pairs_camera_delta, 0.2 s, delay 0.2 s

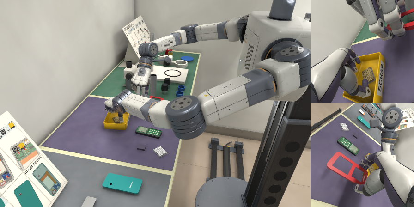R -54 -30 1152, -3 85 52, -30 49 -82, 45, tips 16 15 124, 24 76 125, 6 76 126, -10 43 56, -22 41 51. L -173 55 1125, -14 70 70, 42 68 -60, 31, tips 16 -15 108, 16 -79 109, 6 -43 74, -10 -40 65, -22 -40 58. Base. Camera 665, 2 -85 -52

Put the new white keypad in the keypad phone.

R: position x=+0 y=+0 z=+0 grip=-15 thumb thumb_x=+3 thumb_y=+31 thumb_z=-8 index index_x=-1 index_y=-15 index_z=-3 middle middle_x=+0 middle_y=-15 middle_z=-5 ring ring_x=+0 ring_y=-1 ring_z=+0 little little_x=+0 little_y=+0 little_z=+0 | L: position x=+45 y=-1 z=-56 rotation rx=-3.0 ry=-0.9 rz=-2.5 grip=+1 thumb thumb_x=+0 thumb_y=+1 thumb_z=+0 index index_x=+0 index_y=+0 index_z=+0 middle middle_x=+0 middle_y=+0 middle_z=+0 ring ring_x=+0 ring_y=+0 ring_z=+1 little little_x=+1 little_y=+1 little_z=+2 | base forward=+0 left=+0 turn_left=+0.0
